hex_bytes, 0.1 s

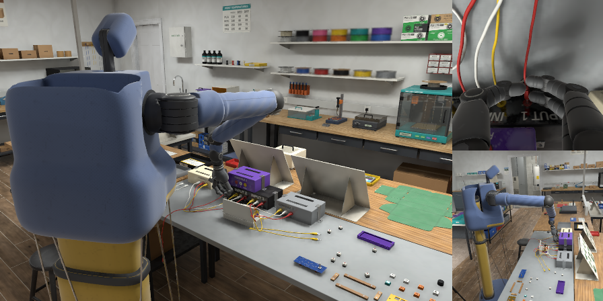R -23 860 1897, 16 97 16, -68 -1 74, 2, tips 0 -15 159, 15 6 160, -15 13 160. Base. Camera 890, 0 30 95, 100 1 0

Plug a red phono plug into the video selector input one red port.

800800800800800800FFF8008207F58007E77F88007EF7F9800800800
